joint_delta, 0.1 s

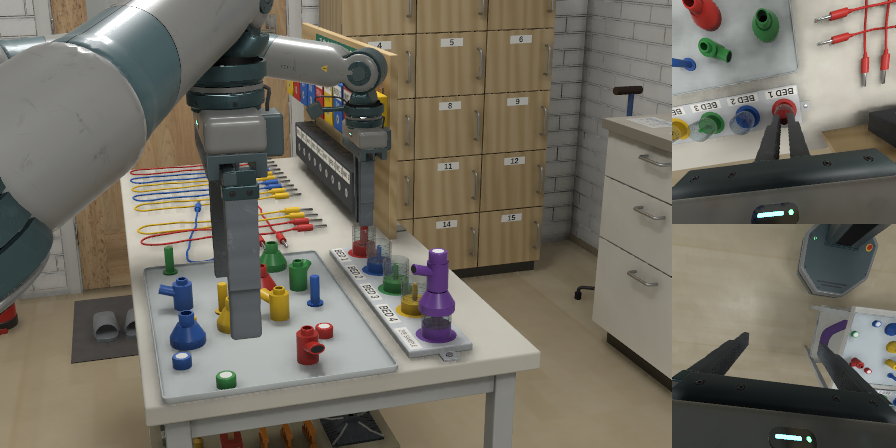R joints 106 66 -82 125 -71 105 -118, 445 -348 251, 0 0 -100, 0 100 0, 128. L joints 95 37 -103 66 -82 82 -152, 746 345 79, 0 0 -100, 0 100 0, 13. Torso joints 638. Base. Camera 379 -1045 540, 21 93 -31, 97 -23 -1

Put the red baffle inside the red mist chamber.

R500500500499500500500500 L499499500499500500500510 B500500500
